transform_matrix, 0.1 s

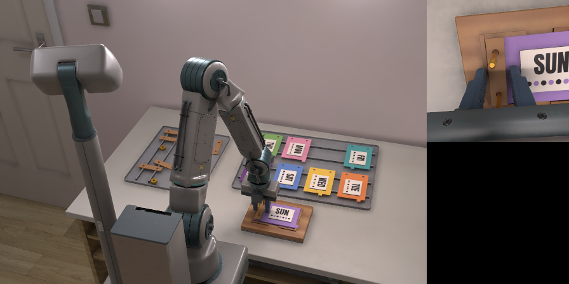R 376 -116 45, 16 1 -99, -4 -100 -2, 29. Base. Camera -898 -452 1285, 75 28 -59, 31 -95 -6
matrix: 0.986 -0.039 0.163 0.376 -0.042 -0.999 0.015 -0.116 0.162 -0.021 -0.987 0.045; gripper: 0.029
base: 0.000 0.000 0.000

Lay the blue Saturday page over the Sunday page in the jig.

matrix: 0.986 -0.040 0.164 0.376 -0.043 -0.999 0.014 -0.116 0.163 -0.021 -0.986 0.048; gripper: 0.037
